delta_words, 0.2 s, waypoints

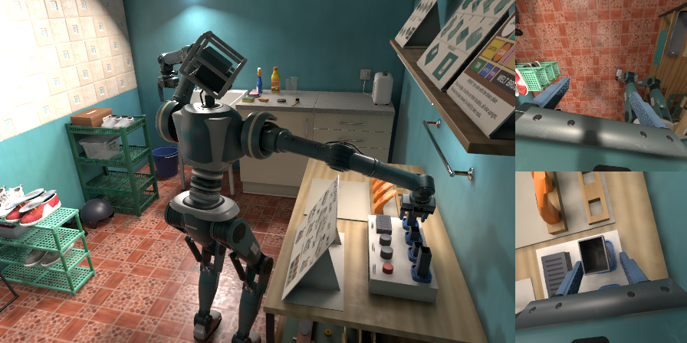R 570 759 1165, 12 89 45, 97 0 -26, 65. L -466 458 1861, 0 100 0, 87 0 -49, 110. Base. Camera 870, -1 43 90, 100 3 0

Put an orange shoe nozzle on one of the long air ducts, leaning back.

R up 48 away 2 tipnear 1 cw 1 L right 0 B500500500
